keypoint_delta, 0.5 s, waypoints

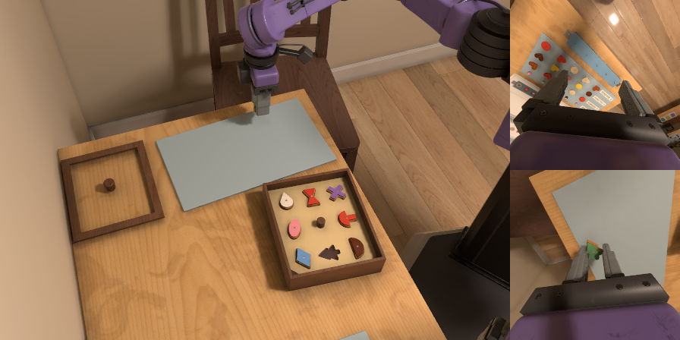R 13 826 810, 0 100 0, 23 0 -97, 29. L 319 666 187, 0 100 0, 80 0 -59, 94. Base. Camera 1694, 0 80 61, 100 0 0

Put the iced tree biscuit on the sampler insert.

R506478483493501493508501508 L500500500 B500500500
